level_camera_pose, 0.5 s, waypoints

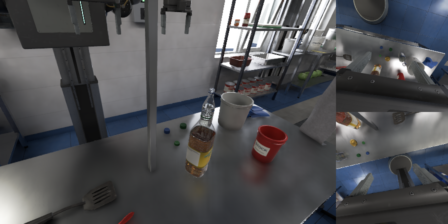R -213 60 569, 0 100 0, -88 0 -48, 110. L 37 73 818, 0 100 0, 88 0 48, 110. Camera 533, 2 52 85, 100 -5 0
R447515392500600500412500452110 L509518454500600500588500548110

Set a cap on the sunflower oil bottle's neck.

L512519456500600497590501544110
